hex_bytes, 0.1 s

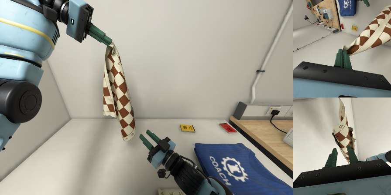R -5 339 326, -68 -15 72, -72 -5 -69, 31. L -146 -35 423, 78 57 26, -62 68 39, 2. Base. Head 0 25. Camera 1441, 0 42 91, 100 0 0

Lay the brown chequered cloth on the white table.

7EA86B8658217A484AB6D800800800800800800FF8800800800800800
